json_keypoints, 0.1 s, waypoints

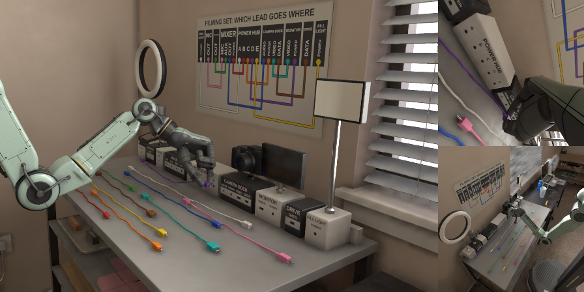R 660 -35 879, 14 -55 -82, 99 13 7, 1, tips 19 42 148, 21 70 150, 8 53 77, -14 52 68. Base. Camera 209 -1006 1217, 44 87 -22, 89 -45 3
{"arm": {"points": [643.4, 30.5, 977.9, 649.5, -36.7, 878.2, 669.8, -34.0, 879.7], "thumb": [19.2, 42.2, 148.2], "index": [21.4, 70.2, 150.0], "middle": [8.3, 53.4, 76.6], "ring": [-14.2, 51.6, 68.1]}, "base": [0.0, 0.0, 0.000]}

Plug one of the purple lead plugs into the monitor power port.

{"arm": {"points": [665.7, -29.0, 973.0, 671.6, -96.6, 873.5, 691.5, -94.0, 875.0], "thumb": [20.6, 52.3, 145.2], "index": [22.9, 60.6, 146.9], "middle": [8.3, 54.5, 75.6], "ring": [-13.7, 51.1, 68.2]}}
